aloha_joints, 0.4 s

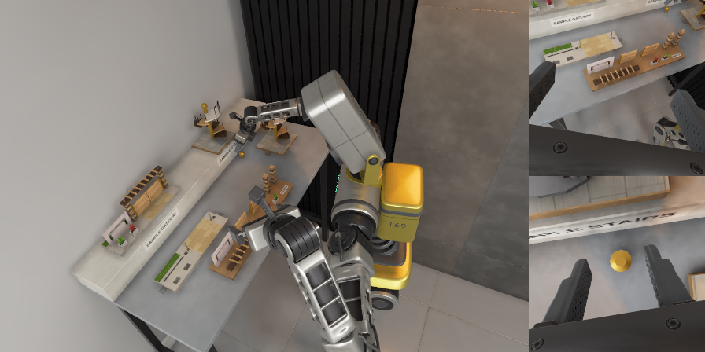R joints 79 54 -85 69 -106 61 28, 607 -409 72, 42 -7 -91, -16 -99 0, 51. L joints 55 101 13 109 -40 93 -5, 249 312 509, 59 -56 -58, -72 -70 -6, 110. Torso joints 424. Base. Camera 15 789 1153, 28 -66 -70, -96 -27 -12
[0.965, 1.768, 0.226, 1.896, -0.699, 1.615, -0.093, 1.00, 1.383, 0.937, -1.488, 1.201, -1.848, 1.073, 0.485, 0.46, 0.424, 0.000, 0.000, 0.000]

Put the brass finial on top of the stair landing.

[0.965, 1.768, 0.226, 1.896, -0.698, 1.615, -0.093, 1.00, 1.344, 0.929, -1.493, 1.182, -1.857, 1.028, 0.485, 0.42, 0.423, 0.000, 0.000, 0.000]
